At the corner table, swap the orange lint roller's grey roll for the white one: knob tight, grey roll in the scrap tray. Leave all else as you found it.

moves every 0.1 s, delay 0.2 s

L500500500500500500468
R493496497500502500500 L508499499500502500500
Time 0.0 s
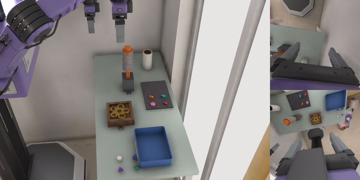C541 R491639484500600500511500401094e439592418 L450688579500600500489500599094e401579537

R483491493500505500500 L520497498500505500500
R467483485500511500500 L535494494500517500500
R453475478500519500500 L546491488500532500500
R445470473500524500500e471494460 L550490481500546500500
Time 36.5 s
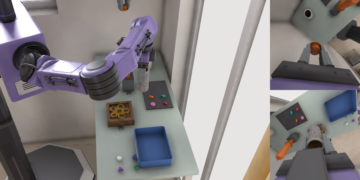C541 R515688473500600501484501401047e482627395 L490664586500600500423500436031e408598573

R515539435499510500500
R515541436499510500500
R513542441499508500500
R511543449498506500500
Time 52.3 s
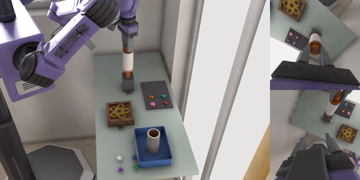C541 R453679528538587533566500425068e480598450 L496686531500600500468499595031e423615568

L500500500500566500500e504521513
L500500500500566500500
L500500500500566500500e504522510
L500500500500567500500
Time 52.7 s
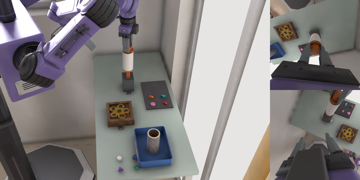C541 R453679528538587533566500425068e480598450 L496686531500600500549500587031e424622573

L500500500500567500500e504521507
L500500499500567500500
L500500499500567500500e503524506
L500500499500566499500
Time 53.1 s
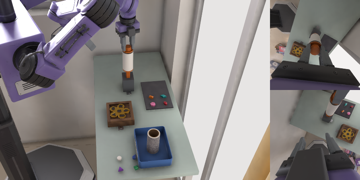C541 R453679528538587533566500424068e480597450 L496686531499600500597500522031e426630576

L500500500500566500500
L500500500500566500500e502520502
L500500500499567500500
L500500500499567500500e502525501
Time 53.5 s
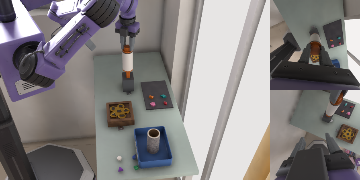C541 R453679528538587533566500425068e480597450 L496686531499600501582501443031e427637577

L500500499499567500500
L500500499500567499500e503522498
L500500499500567499500
L500500499500567500500e501523496
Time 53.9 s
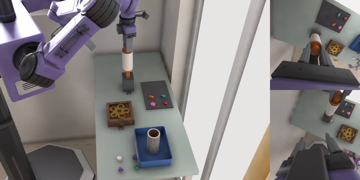C541 R453679528538587533566500424068e480598450 L496687531500600501513501401031e427645577

L500500500499566500500
L500500500500566500500e503523492
L500500500500566500500
L500500499500565500500e502521490
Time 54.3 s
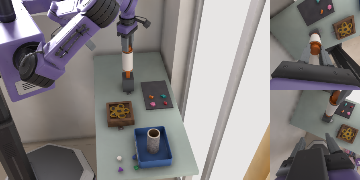C541 R453679528538587533566500424068e480597450 L496687531500600500435500424031e428653575

L500500500500552500500
L500500500500536500500e501521488
L500500500500519500500
hold
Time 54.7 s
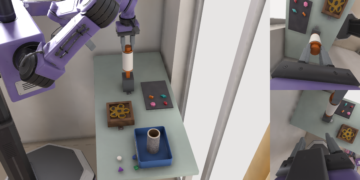C541 R453679528538587533566500424068e480597450 L496687531500600500401500488031e428659572

hold
hold
L500500501500492500511
L499500501500482500500
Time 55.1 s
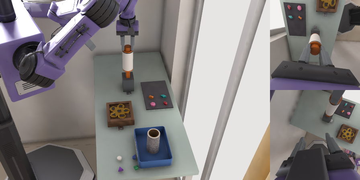C541 R453679528538587533566500425068e480597450 L496687531500600500400500499031e429662570

L499499501500469500500e499493506
L499499501500459500500
L500499500500448500500
L500500500500440500500e499481509
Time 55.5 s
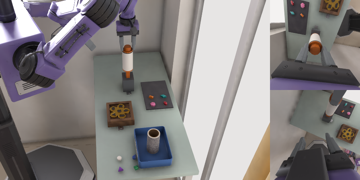C541 R453679528538587533566500425068e480598450 L496687531500600500404500474042e428659572

L500500500500435500500
L500500500500434499500e499482507
L500499500500433499500
L500500500500433500500e498481506
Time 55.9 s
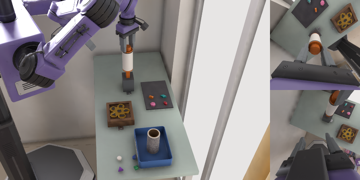C541 R453679528538587533566500424068e480597450 L496687531499600500447500415042e428652575

L500500500500433500500e498481504
L500500500500434500500
L500499500500434500500e497479503
L500499500500434500500e498480501
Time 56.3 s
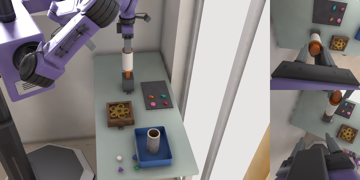C541 R453679528538587533566500424068e480597450 L496687531500600500528500404042e427645577

L500500500500433500500
L500500500500433500500e497480500
L500500500500433500500
L499499500500434500500e498482498
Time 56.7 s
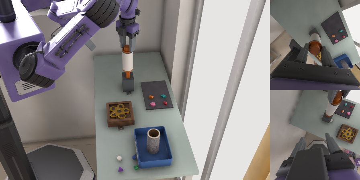C541 R453679528538587533566500424068e480597450 L496687531500600500590500456042e426637577

L500499500500434500500
L499500500500434500500
L500500500500433500500e497478494
L500499500501433500500
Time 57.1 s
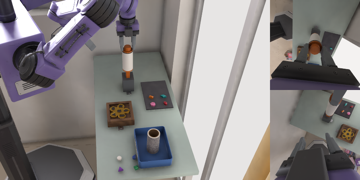C541 R453679528538587533566500424068e480597450 L496687531500600500593500537042e425629576

L500499500500433500500e497481492
L500499500500434500500
L500500500500434500500e496482491
L500500500500434500500
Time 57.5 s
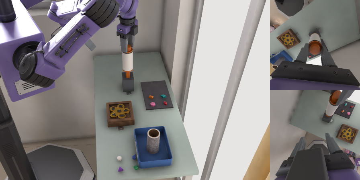C541 R453680528538587533566500425068e480597450 L496687531500600500535500594042e424622573

L500500500500433500500e496482488
L500500500500433499500
L500499500500433500500e496482485
L500499500500434500500
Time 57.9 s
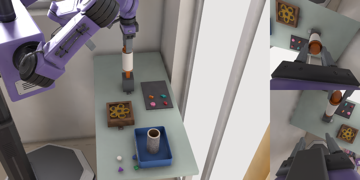C541 R453679528538587533566500425068e480597450 L496687531500600500454500589042e423615568

L500499500500434500500e496484483
L500500500501435500500
L500500500500444500500
L500499500500457500500e497491487
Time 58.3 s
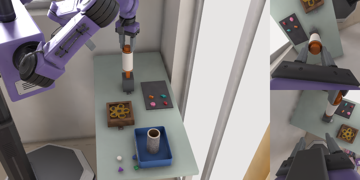C541 R453679528538587533566500424068e480597450 L496687531500600500403500525042e422608562

L500499500500475499500
hold
hold
L499500500500500500500
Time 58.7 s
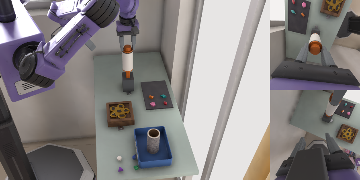C541 R453679528538587533566500424068e480597450 L496686531500600500403500476042e421606558

hold
L500500500500501500460
L500500500500509500460
L500500500500518501460
L500501500500530501500e503509511
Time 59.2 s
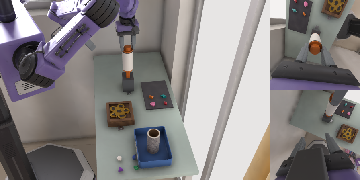C541 R453679528538587533566500425068e480597450 L496686531500600500403500476031e421606558

L500501500500541501500
L499501500500552500500
L499501500500561500500e504515518
L499501500500565501500
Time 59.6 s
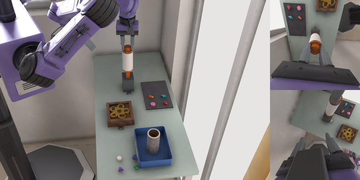C541 R453679528538587533566500425068e480597450 L496687531500600500401500516030e422609562

L500501500500566501500e505521518
L500501500500566501500
L500501501500567501500e505522516
L500501501500567501500
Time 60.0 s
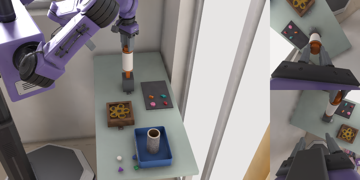C541 R453679528538587533566500425068e480598450 L496687531500600500443500582030e423615569

L500501501500567501500e504522513
L500501500500566500500
L500501500500566500500e504522509
L500501500501567500500
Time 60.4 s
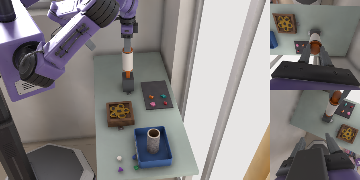C541 R453679528538586533566500425068e480597450 L496687531500600500523500597030e424623574

L500501500501567500500e503523507
L500500500500567500500
L500500500500566500500e504525505
L500500500500566500500
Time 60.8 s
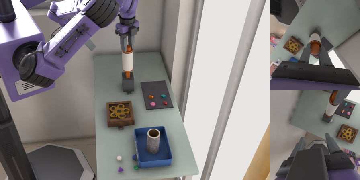C541 R453679528538587533566500425068e480597450 L496687531500600500588500548030e425630576

L500501500500567500500
L500500500500567500500e503521501
L500500500500567500500
L500500500500567500500e503523499
